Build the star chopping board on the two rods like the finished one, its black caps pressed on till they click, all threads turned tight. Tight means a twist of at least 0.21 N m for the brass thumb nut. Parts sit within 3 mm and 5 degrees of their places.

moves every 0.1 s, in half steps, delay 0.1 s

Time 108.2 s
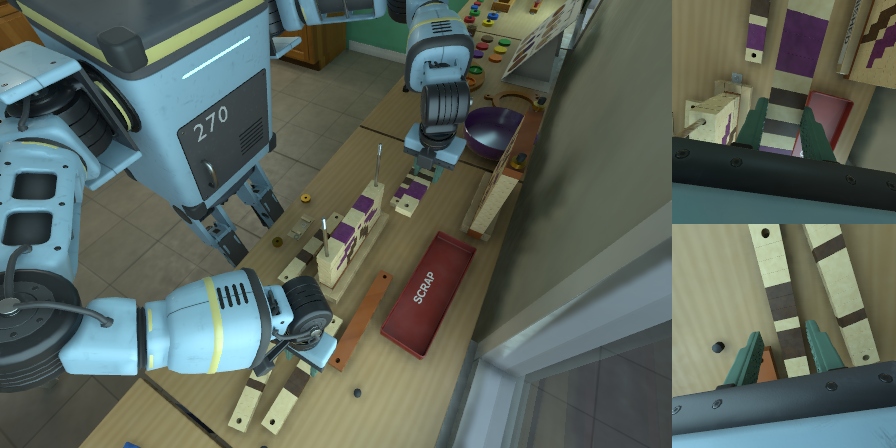C554 R484663285489598482414500551048e424573274 L552626378512598518584499446035e540553443

L427436467500498500500e482458471
L425436470501498502500e482460471
L426440472e480462472
L427442474500498500500
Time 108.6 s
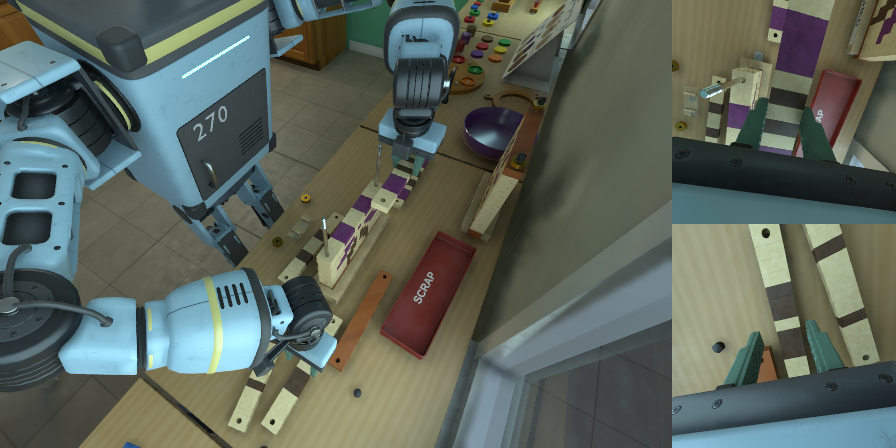C554 R484663285489598482414500551048e424573274 L536612371511598518585500448035e535544436

L437448477
L457468484
L479482491
hold
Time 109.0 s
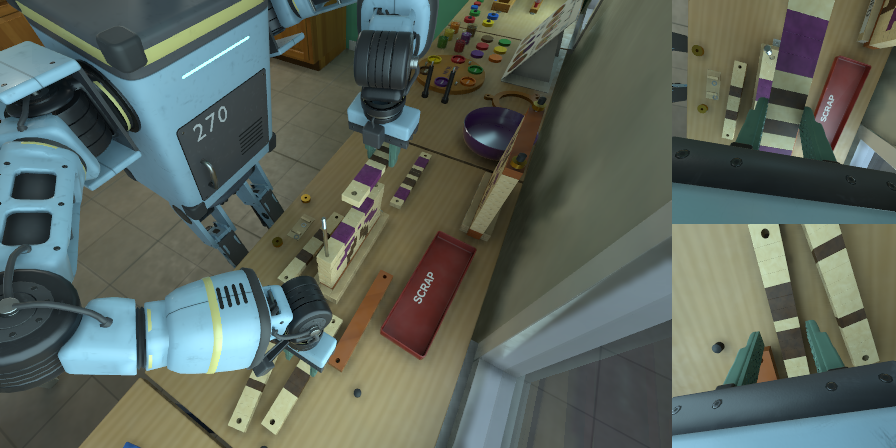C554 R484663285489598482414500551048e424573274 L524603366511598518586499449035e532539432

hold
L500500500
hold
L482502487
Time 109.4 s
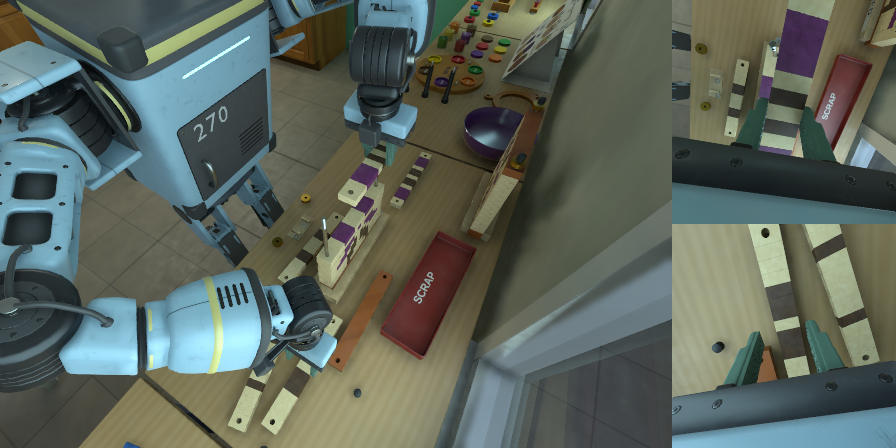C554 R484663285489598482414500551048e424573274 L523602366511598518586499449035e532539432

L451508468
L436510457
L446508463
L469508480
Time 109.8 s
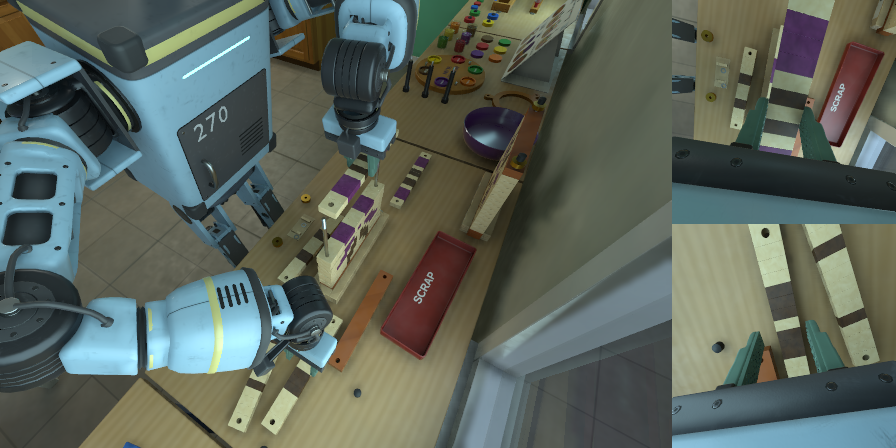C554 R484663285489598482414500551048e424573274 L512604359512598518586499449035e528540422

L491510496e496500493
L504512503
L504512503
L500512500501498502500
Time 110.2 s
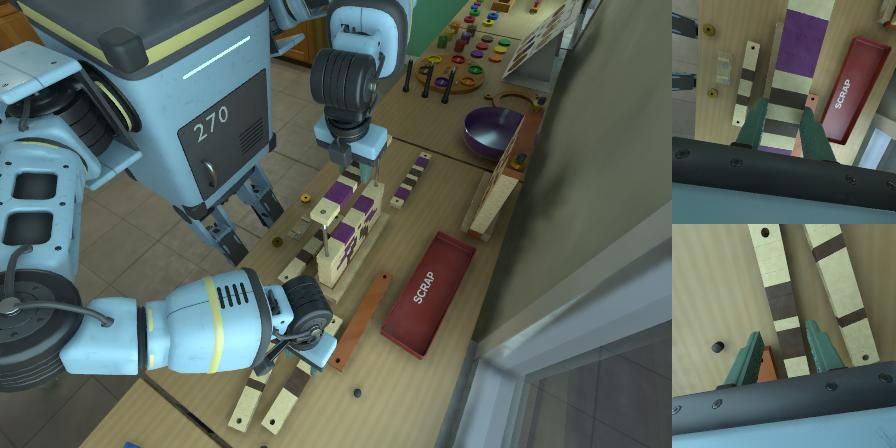C554 R484663285489598482414500551048e424573274 L511606358511598517586499449035e528541422

L500508500500494500500
L500506500500498500500
L502504499500508500500
L502510499
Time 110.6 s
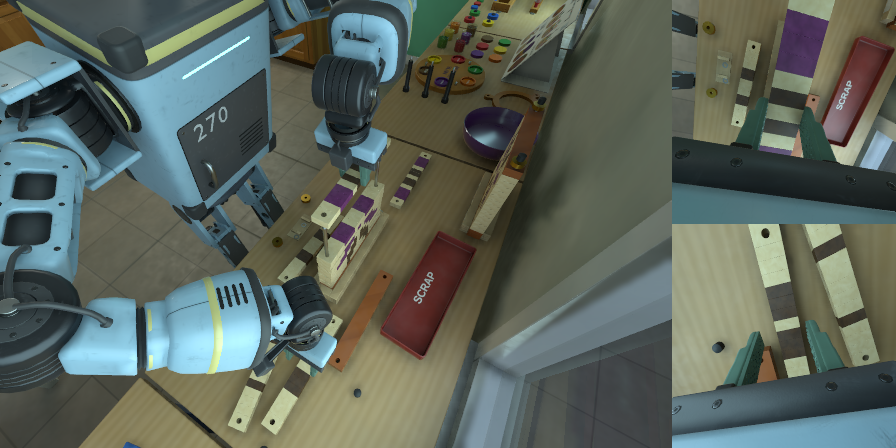C554 R484663285489598482414500551048e423573274 L511608358511598518585500448035e528542421

L500516500500500500500
L500524500500496500500
L500526500500492500500
L498522501
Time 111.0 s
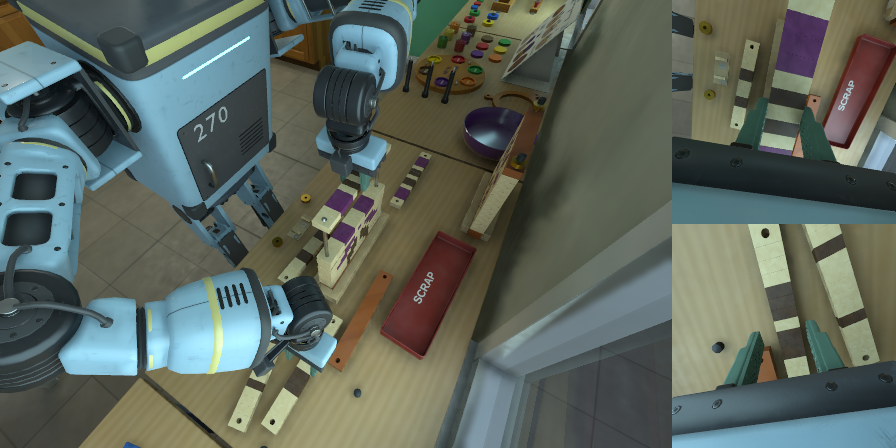C554 R484663285489598482414500551048e423573274 L511613358510598518587500450035e529545421

L500514500500496500500
L500508500500500500500e497496499
L500506500500506500500
L500508500500510500500
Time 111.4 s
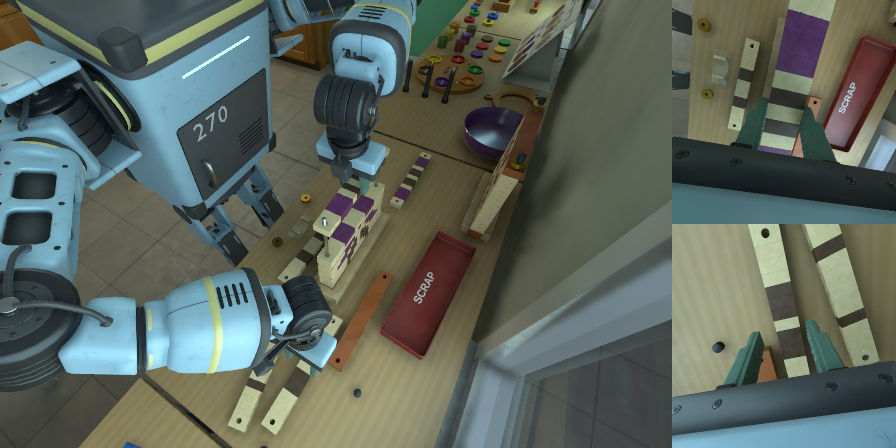C554 R484663285489598482414500551048e424573274 L511615358511598518586500449035e528545420

hold
L500502500500502500500
L500506500500500500500
L500508500500498500500
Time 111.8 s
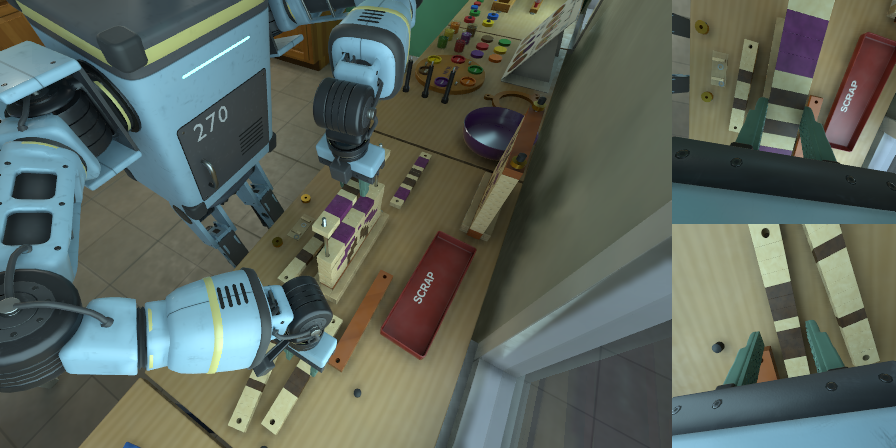C554 R484663285489598482414500551048e424573274 L511616358511598518585500448035e529546420

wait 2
L500500500
hold
L500510500
L500526500
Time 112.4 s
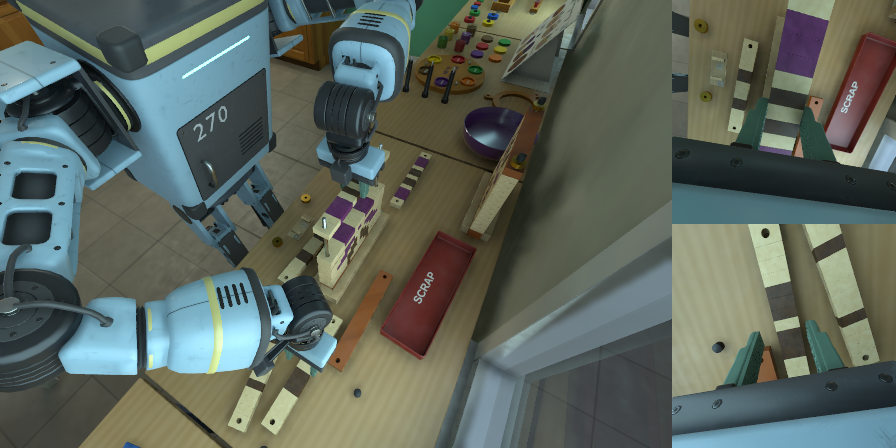C554 R484663285489598482414500551048e424573274 L511617358511598518586500449035e529546420

L500548500
L500570500
L500580500e502540487
L502572499e501534488
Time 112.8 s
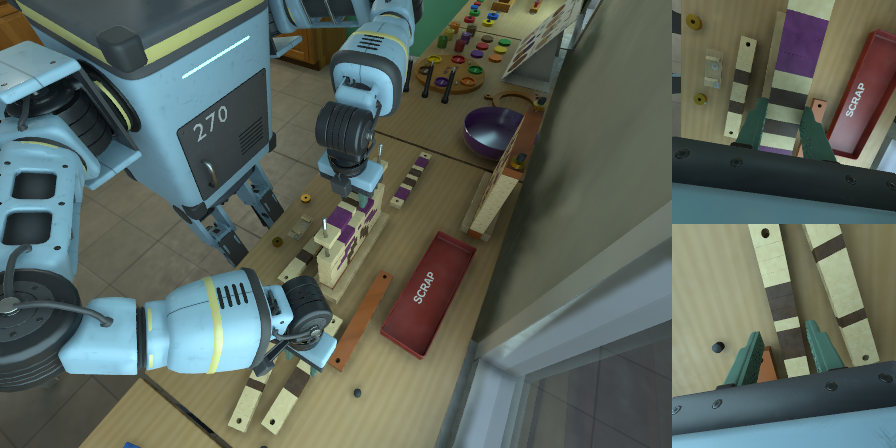C554 R484663285489598482414500551048e424573274 L511629358511598518586500449035e530554418

L500552500
L500534500
L500516500
hold
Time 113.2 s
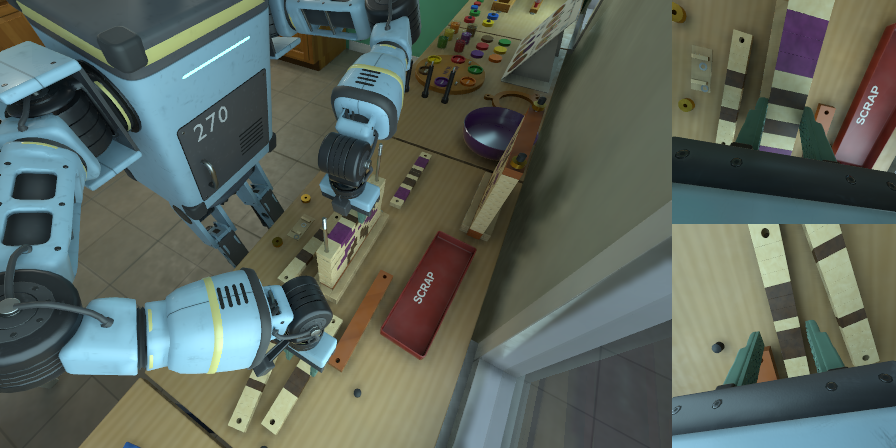C554 R484663285489598482414500551048e423573274 L511639358511598518586500448035e530558417

L500506500
hold
hold
L500506500500498500513
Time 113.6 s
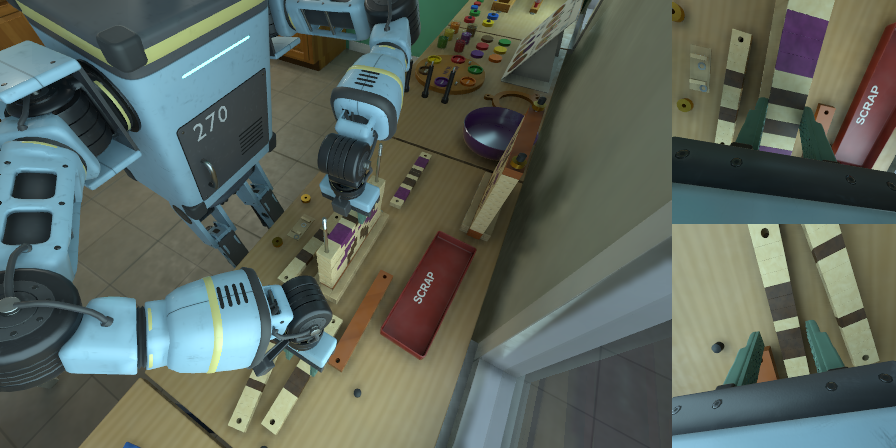C554 R484663285489598482414500551048e424573274 L511639358511598518586499448035e530558416

hold
hold
hold
L501484502
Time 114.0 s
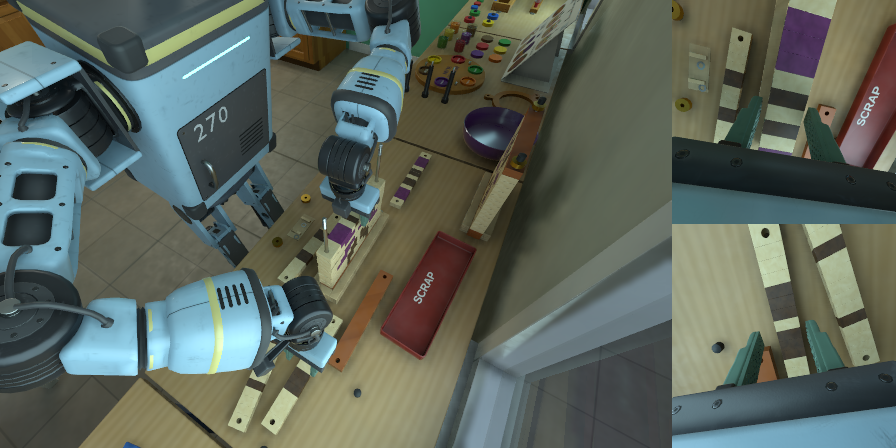C554 R484663285489598482414500551048e424573274 L511640358511598518586499449048e530559416

L499460503
L495450523
L486460562
L482474592e527464567
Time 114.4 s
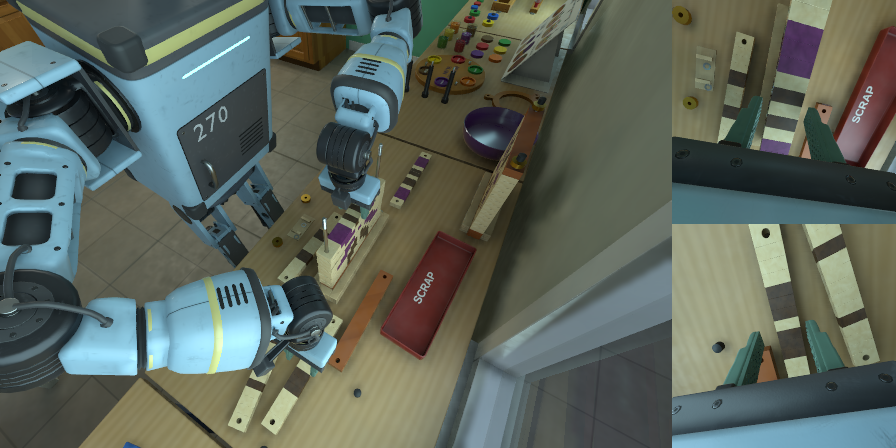C554 R484663285489598482414500551048e424573274 L511632362511598518586499449048e532553423

L480490606e527470574
L480500611e524478578
L484504609
L496510607502502499500
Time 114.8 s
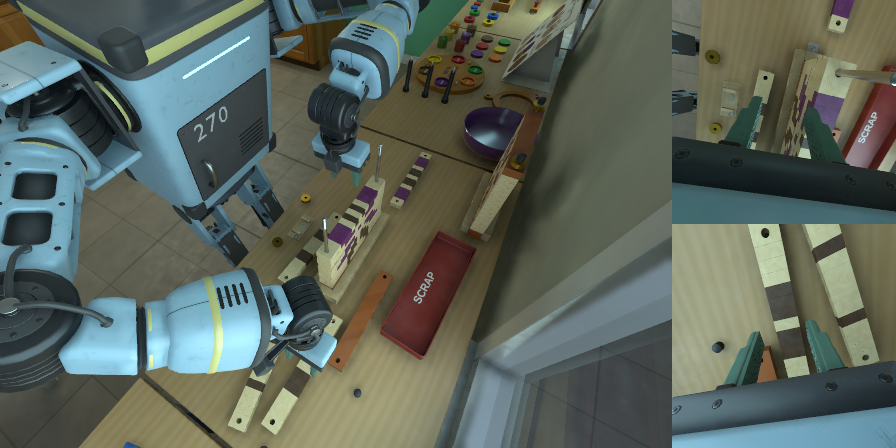C554 R484663285489598482414500551048e423573274 L506630385511598517586499449048e537548440

L516520605
L539530593
L562540576e512520594
L577546558e506524583
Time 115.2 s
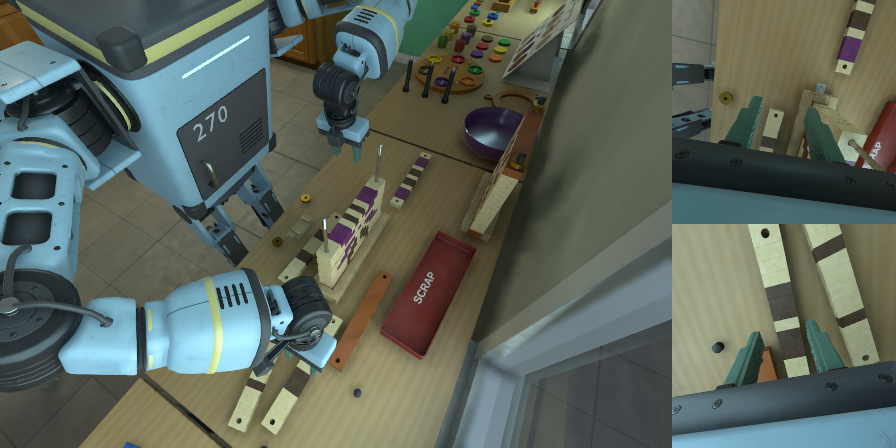C554 R484663285489598482414500551048e424573274 L512635406512598517586499448048e541551460

L587548544e501528570
L592550535500500500500e499528557
L592550532e499540553
L592550532e499550548
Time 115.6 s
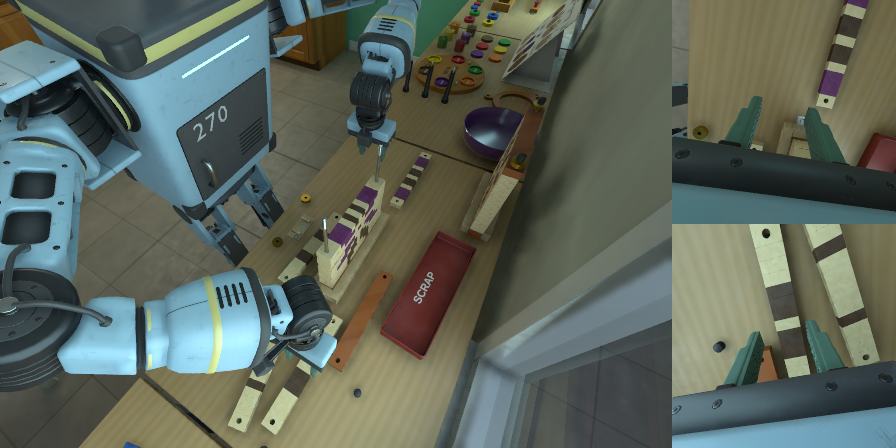C554 R484663285489598482414500551048e424573274 L531646416511598518586500448048e541558474

L594548531e497538536
L594550531e497528524
L590548528499500498500e497534520
L577542524e498538517
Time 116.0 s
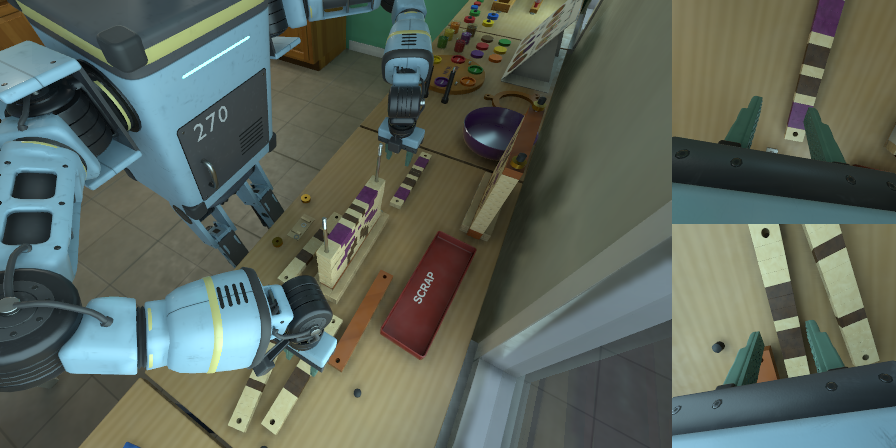C554 R484663285489598482414500551048e424573274 L552657423511598518586500448048e541566481

L552528517
L530514509
L513504502
hold
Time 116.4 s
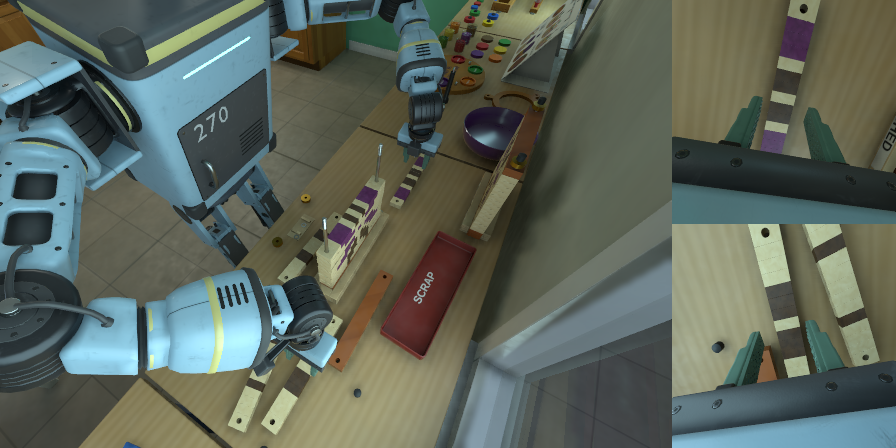C554 R484663285489598482414500551048e423573274 L562662427511598518586500448048e541570482

hold
hold
hold
L499520498
L499540498
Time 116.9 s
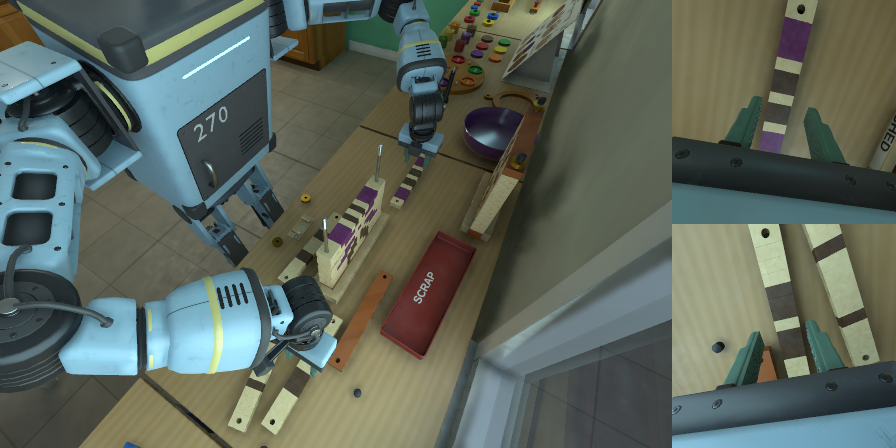C554 R484663285489598482414500551048e424573274 L562664426512598518586499448048e541571481

L497556499
L499558498
L500548500
L500534500
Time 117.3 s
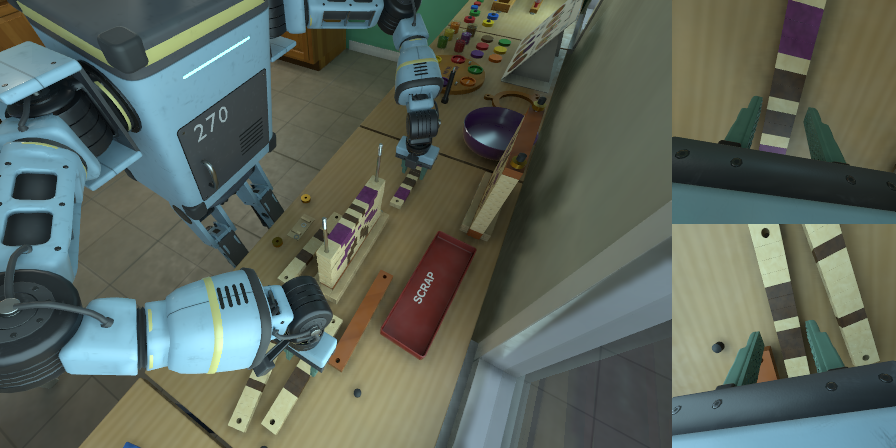C554 R484663285489598482414500551048e424573274 L562676426512598518586500448048e541577478

L500524500
L500520500
L500512500
hold
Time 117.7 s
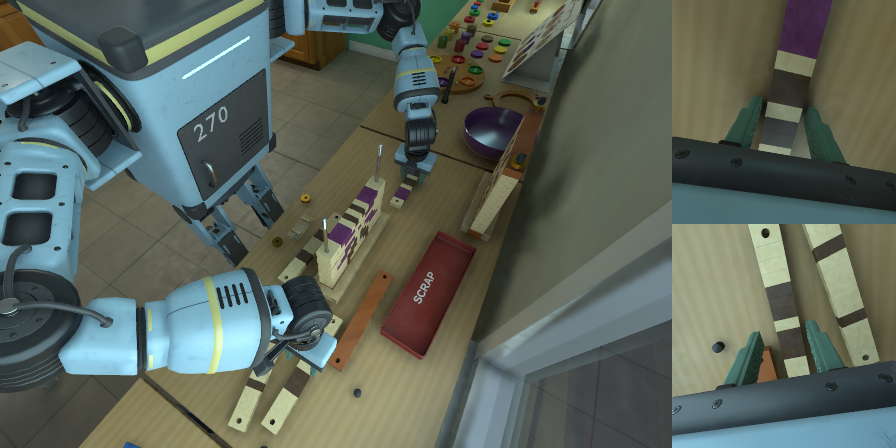C554 R484663285489598482414500551048e424573274 L562680426512598518585499448048e541580476

hold
L500500500501500502460
L500500500501500502460
L500500500500500500460
L500500500500500500464
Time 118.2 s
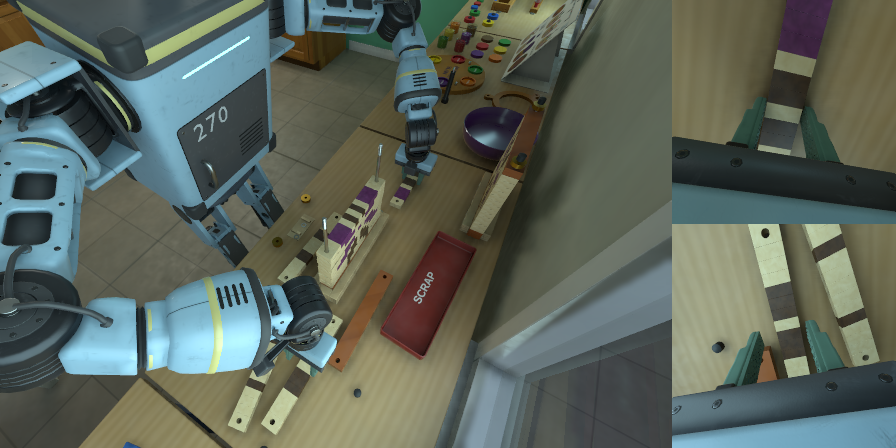C554 R484663285489598482414500551048e424573274 L562680426511598518585500448035e541580476

L500496500
L500476500
L499452498e500468513
L497426486e500456509
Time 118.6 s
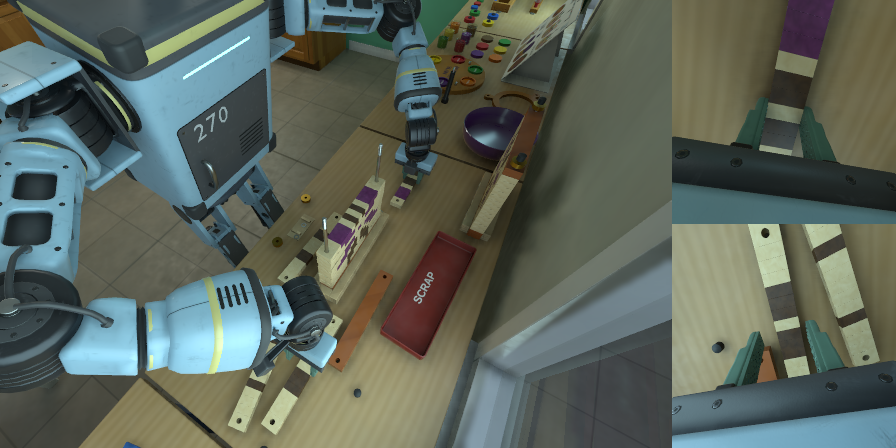C554 R484663285489598482414500551048e424573274 L562677426511598518586500448035e541576478

L493412470500500500500e503456501
L490416448e505462479
L486428432e508470457
L485428422e507470446
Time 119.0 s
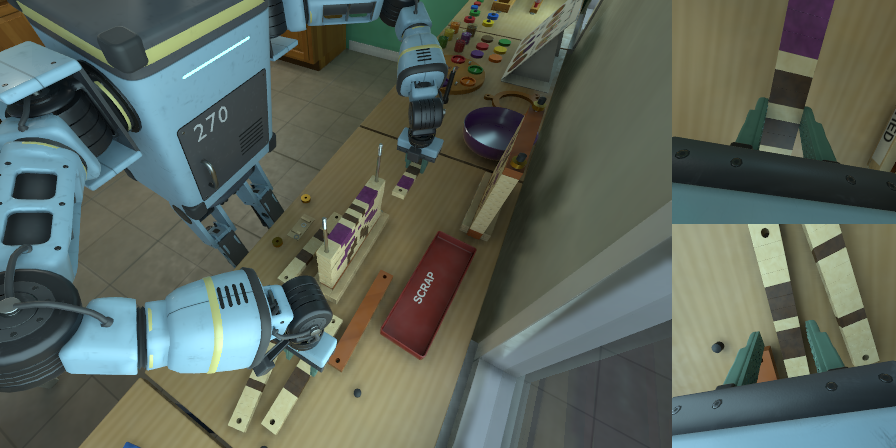C554 R484663285489598482414500551048e424573274 L560659418511598518586500448035e542568474

L483434423e505472443
L485432422e503470442
L483432423e500472441
L480432425e497472440
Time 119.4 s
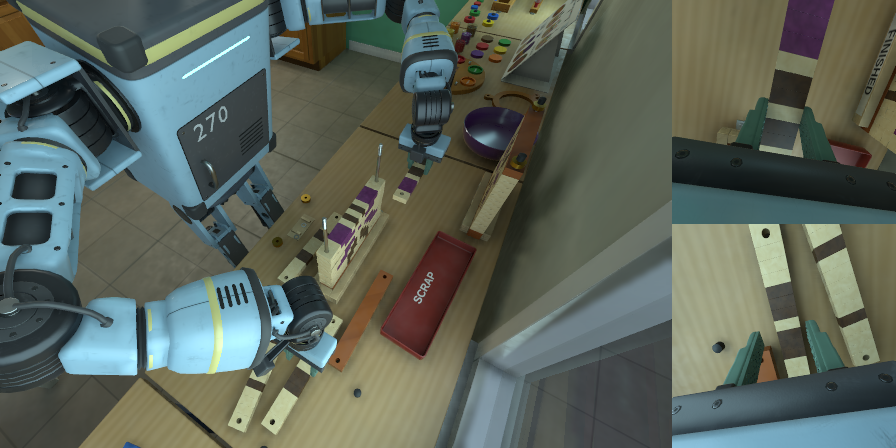C554 R484663285489598482414500551048e424573274 L556644400511598518586500448035e543562461

L474432427e494468442
L467432431e490468444
L460432435e488468445
L453430439e486466449
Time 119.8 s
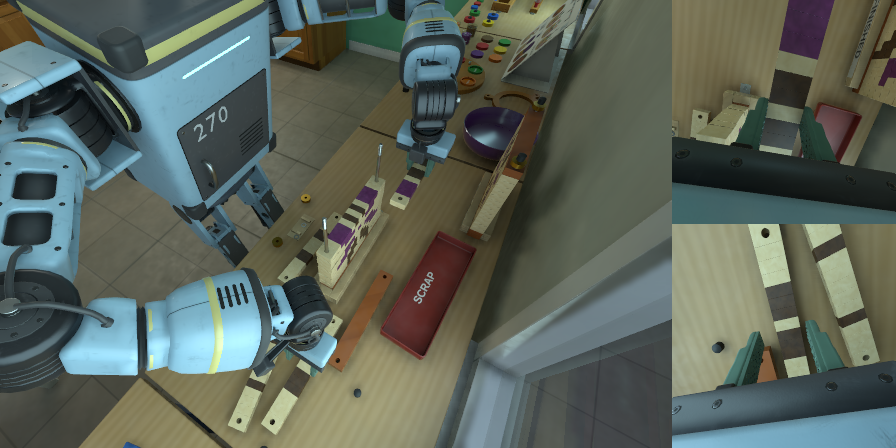C554 R484663285489598482414500551048e424573274 L550629385511598518586499449035e541554448

L445434445e485468451
L438430449e481464456
L433436457e479464457
L430438463e477464462
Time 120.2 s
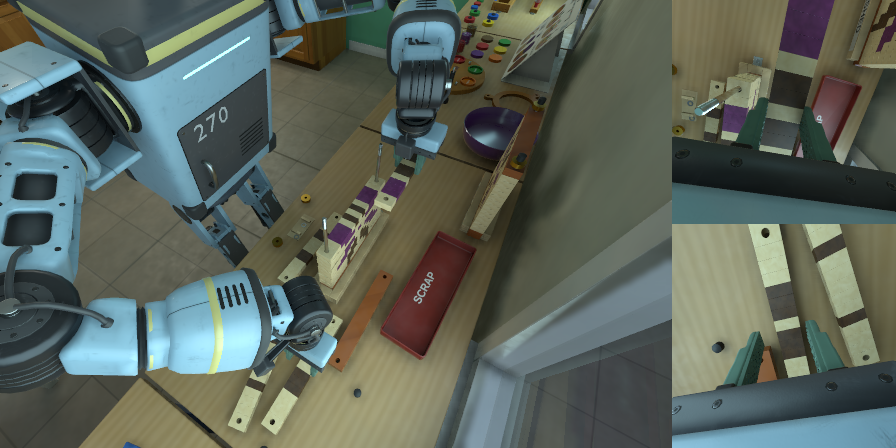C554 R484663285489598482414500551048e424573274 L538614373512598518586499449035e537547438

L431446469501500502500e479470466
L449456478e482474476
L467476486
L485488492
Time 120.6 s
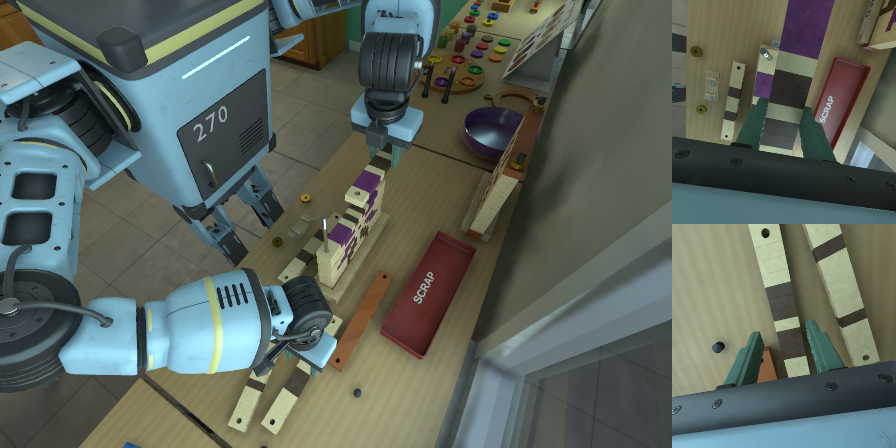C554 R484663285489598482414500551048e424573274 L525603367511598518586500449035e533541432

hold
hold
L468504479
L434508458
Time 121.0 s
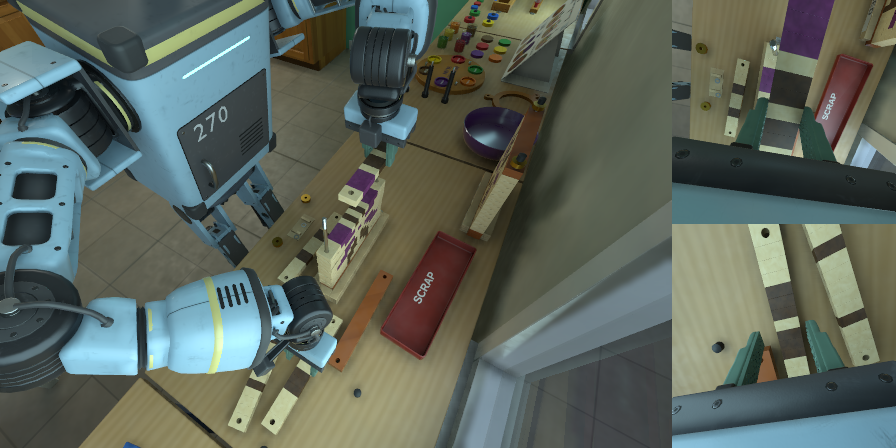C554 R484663285489598482414500551048e424573274 L523602366511598518586500449035e532541429

L433508457
L456506469
L482508487
L500512500
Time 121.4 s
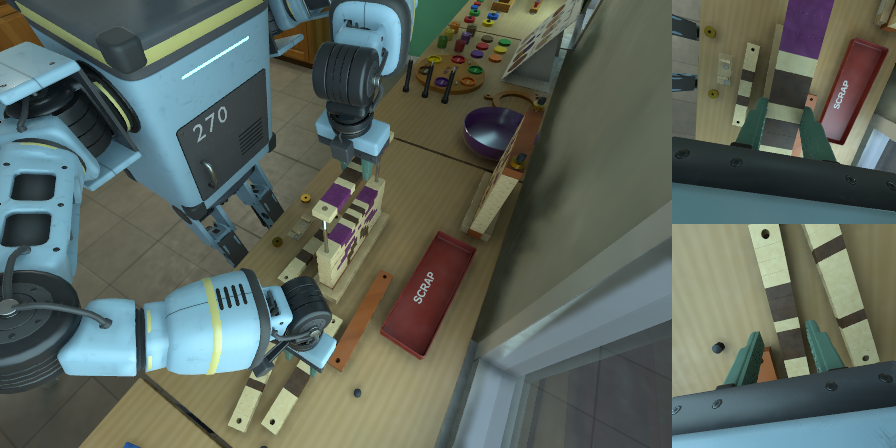C554 R484663285489598482414500551048e423573274 L511604357511598518586500449035e528542421

L505514504
L501512502e500500500
L499508498500496500500
L499506498
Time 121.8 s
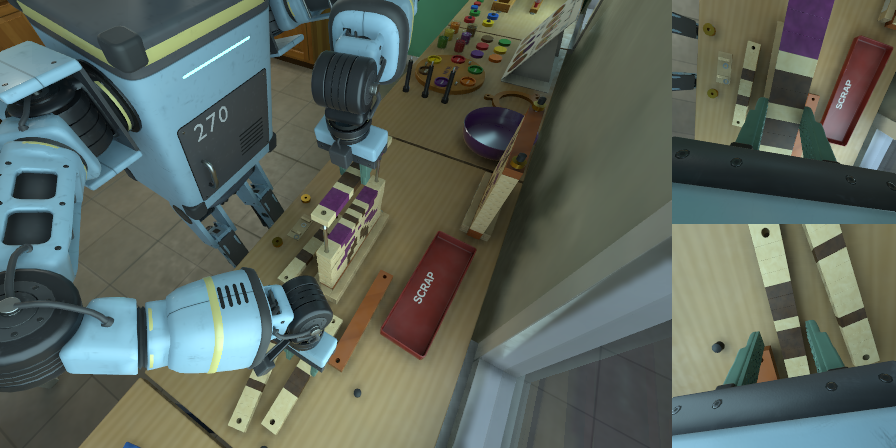C554 R484663285489598482414500551048e424573274 L511607358511598518586500449035e528543421

L500508500500504500500
L500508500500510500500
L500512500500504500500
L500520500500498500500
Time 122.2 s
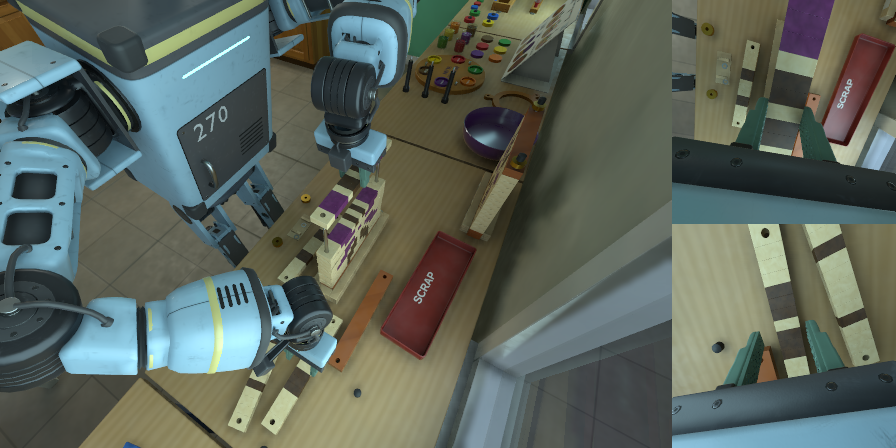C554 R484663285489598482414500551048e424573274 L511609358511598518585500448035e529544421

L500524500500494500500
L500524500500492500500
L500518500
L500512500
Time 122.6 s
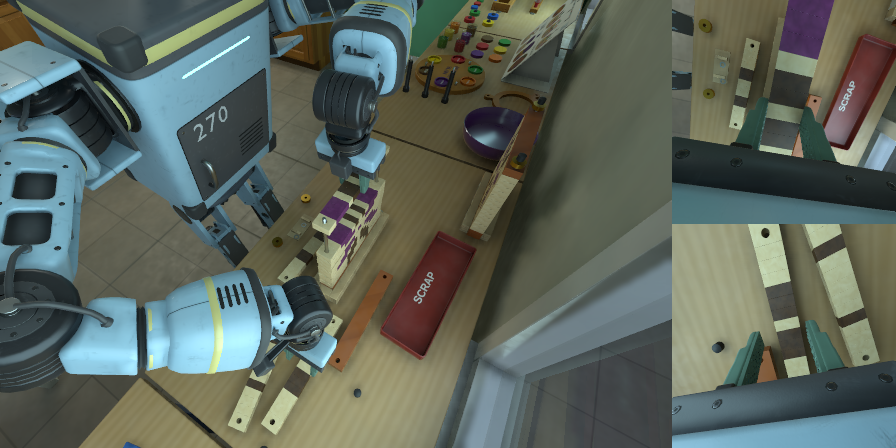C554 R484663285489598482414500551048e424573274 L511614358510598518587500450035e529547420

L500506500500504500500
L500506500500508500500
L500508500500508500500
L500510500
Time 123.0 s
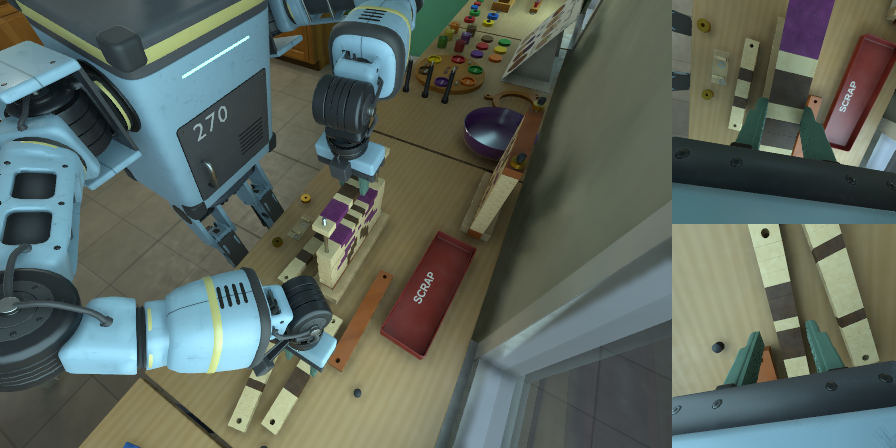C554 R484663285489598482414500551048e424573274 L511614358511598518586500449035e529547420

L500514500500502500500
L500518500500500500500
L500518500501498502500
hold
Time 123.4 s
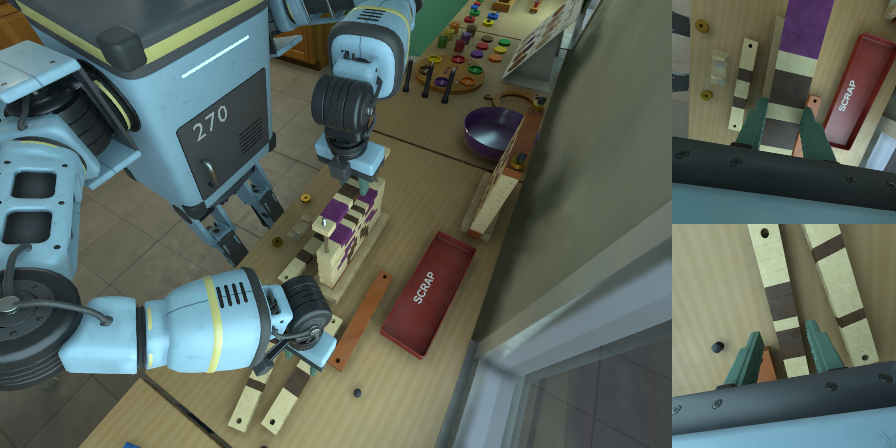C554 R484663285489598482414500551048e424573275 L511614358512598518586499449035e529547420

hold
hold
L501506502
L501496502e500490504
L501492502
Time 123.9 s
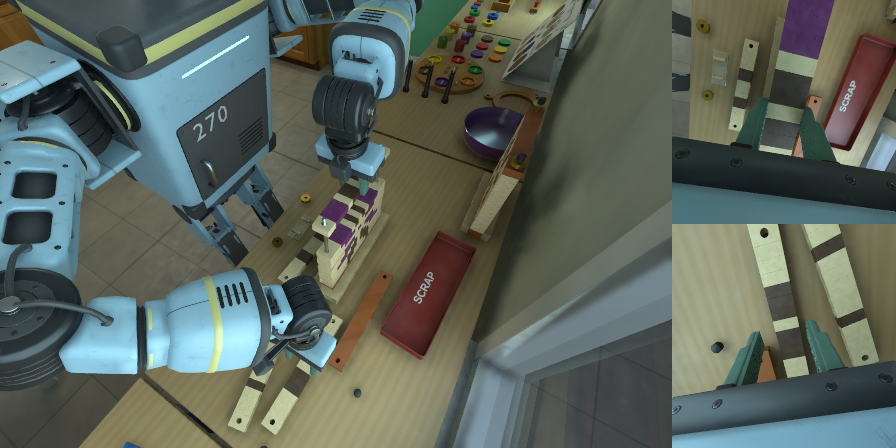C554 R484663285489598482414500551048e424573274 L511614358511598518586500449035e529547420

hold
L499498503498498501500
L500504500500494500500
L502508499
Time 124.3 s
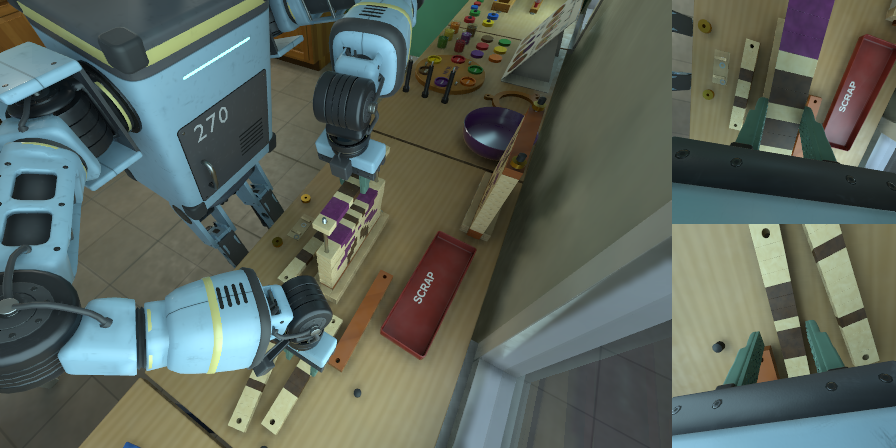C554 R484663285489598482414500551048e423573274 L511613358510598518587500450035e529546421

L500508500500498500500
L500506500500504500500
L500506500500510500500
hold
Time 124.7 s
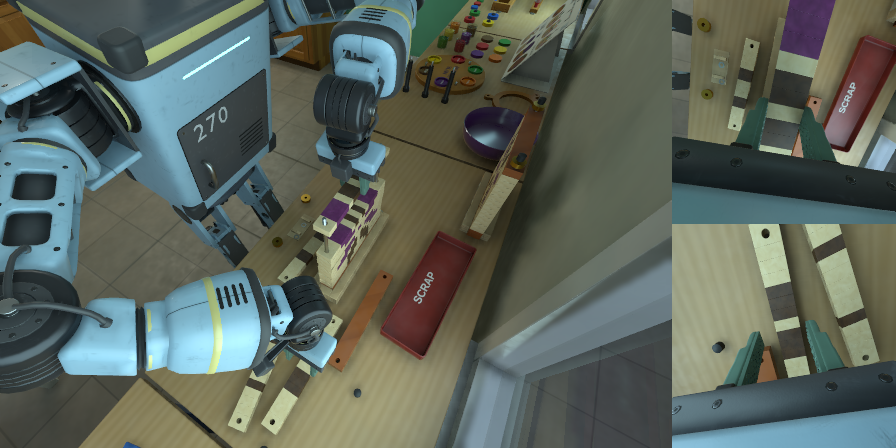C554 R484663285489598482414500551048e423573274 L511615358511598518586500449035e529547420

L500502500
L500506500
L500510500500500500500
L500508500
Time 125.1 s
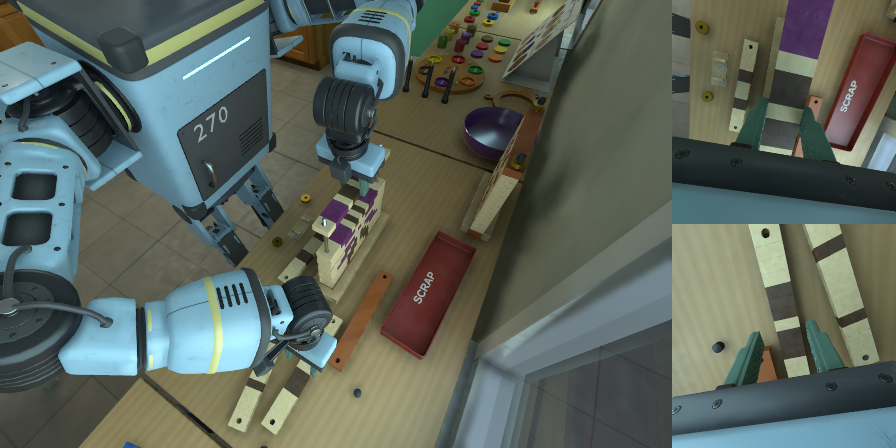C554 R484663285489598482414500551048e423573274 L511616358511598518585500448035e529548420

hold
L499500498500498500500
hold
L500500500
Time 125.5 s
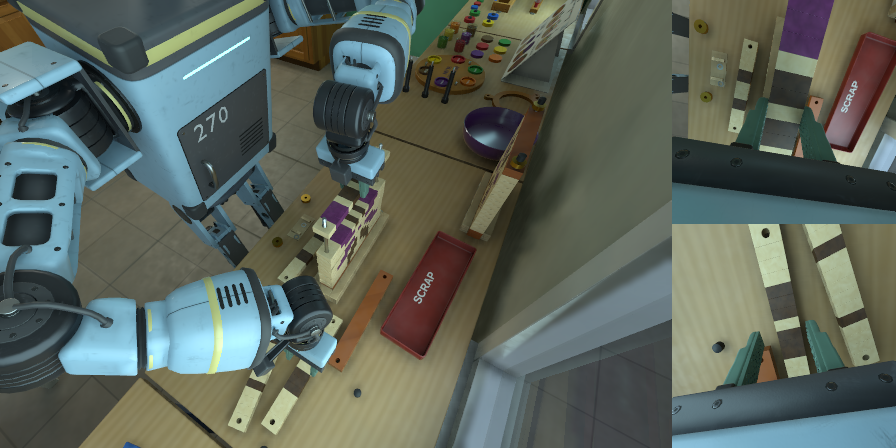C554 R484663285489598482414500551048e423573274 L511616358511598518586500449035e529548420

R500504500 L500504500
R499518503 L500524500
R499536503 L500550500
R499552503 L500572500e504534491
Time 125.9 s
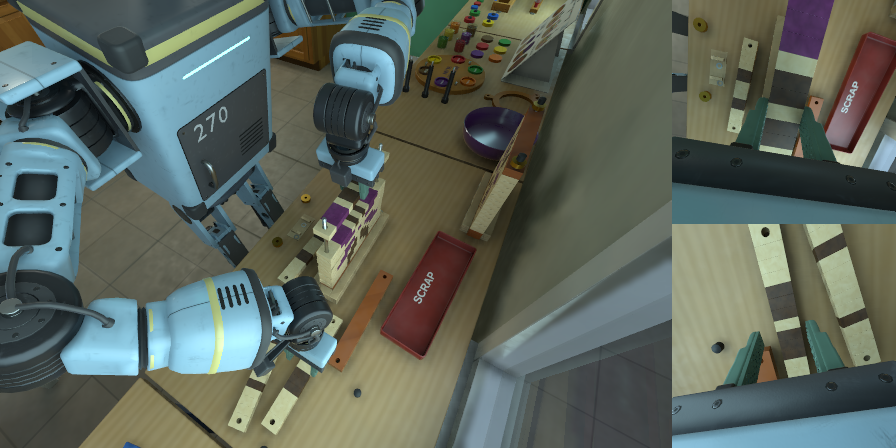C554 R484665285489598482414500551048e424575275 L511620358511598518586500449035e530551419

R501554502 L502578499e501538490
R499546503500498500500 L502560499e501532493
R500532500 L500536500e501518497
R498526501
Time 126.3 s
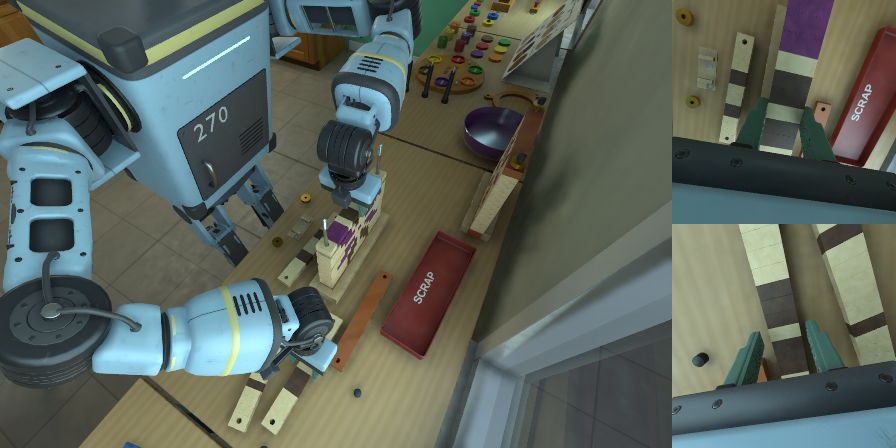C554 R484676286489598482413500550048e427581276 L511634358511598518586500449035e530558417

R500520500 L500504500
R502512499
R500504500
hold
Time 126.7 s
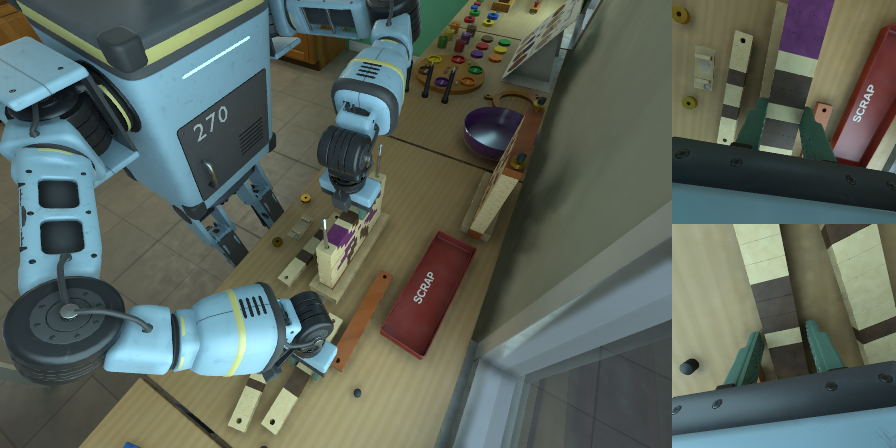C554 R484679286489598482413500550048e428582277 L511635358511598518586500449035e530558417

hold
R500500500500500500460 L500504500500500500513
R500500500500500500460
R502500499500500500460
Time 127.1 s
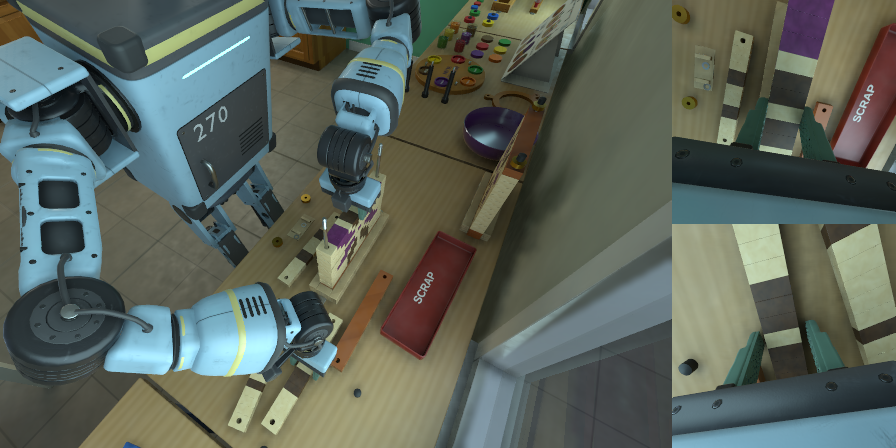C554 R484679286489598482413500550037e427582277 L511636358511598518586500449046e530558417

R501498497500500500490
R500496500500500500490 L500494500
R500478500500500500490 L501474502
R501454502 L504452507
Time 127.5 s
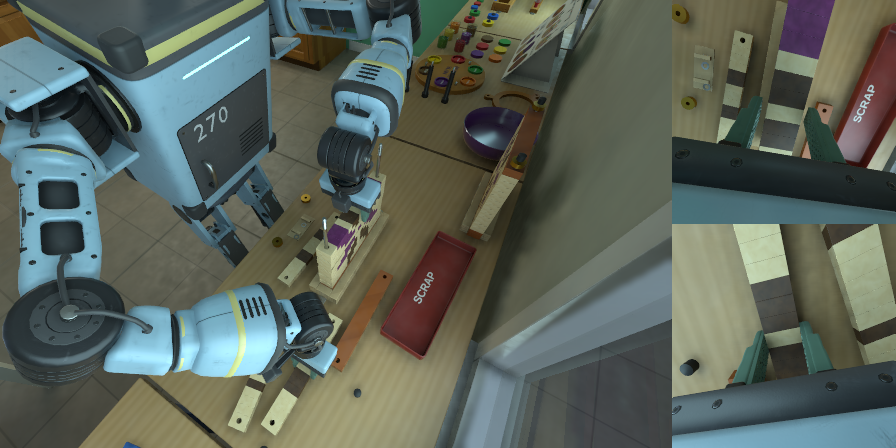C554 R484679286489598482413500550035e427581276 L511635358511598518586500449048e530557418

R509428509 L516440530498500501500
R519414519e504454498 L531440556496500502500
R534414534e522454506 L543446575
R548424547e538464516 L549456582497500504500
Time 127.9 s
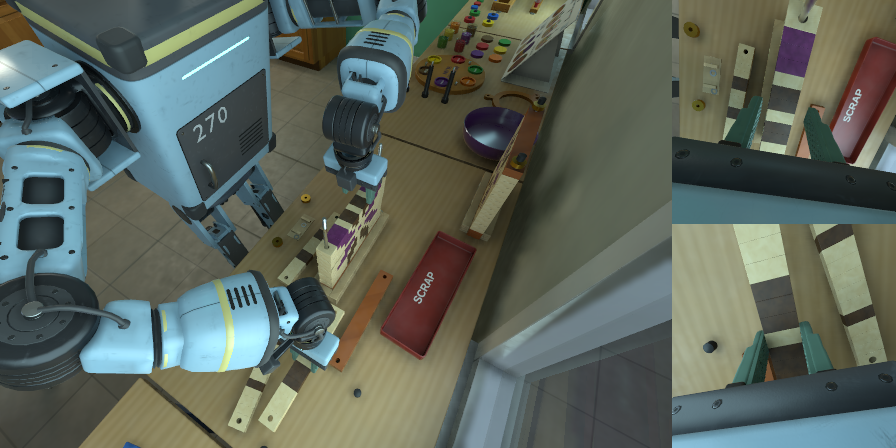C554 R487662288490598482413500550035e427572276 L516622366511598516586499449048e535549431

R553432551e545472521 L550462584497500504500
R554430550e546470523 L549460582496500502500
R554428550e547470527 L548458583496500502500e509482604
R553430551e546470530 L548460585496500502500e503486606
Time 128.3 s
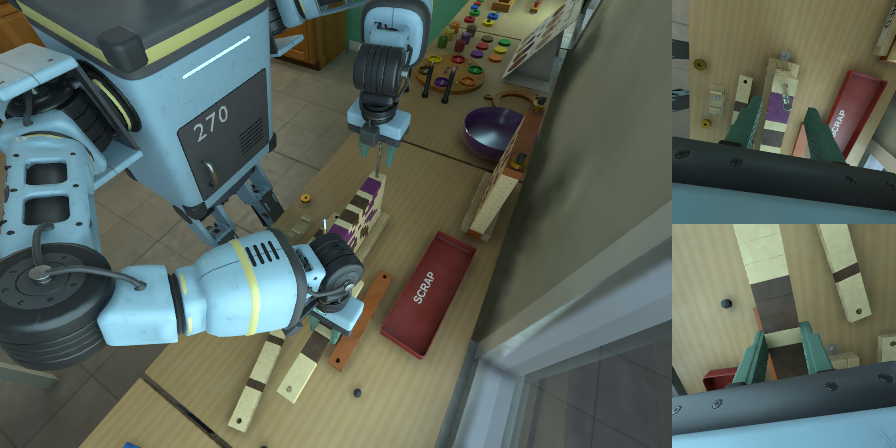C554 R498647299489598482413500550035e438566281 L527613385509599513586500449048e539545455

R550428555e544468531 L548460585496500502500e497490604
R543432559e542470532 L545466587497500504500e492500602
R536430562e539466534 L542466591496500502500e484504604
R531428565e533464536 L536468592496498502500
